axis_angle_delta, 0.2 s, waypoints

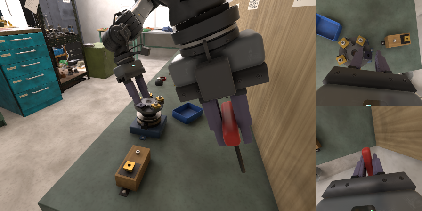R 577 -219 278, 41 2 -91, 91 -1 41, 21. L 328 57 162, 45 -15 -88, -31 -95 0, 38. Base. Camera 526 -423 424, -24 84 -50, 96 28 1

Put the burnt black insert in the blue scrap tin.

right position: 0.0 0.0 0.0; gripper: 0.0
left position: 0.1 0.0 -1.4; rotation: -0.17 -0.59 -0.79 0.1
base: 0.0 0.0 0.0
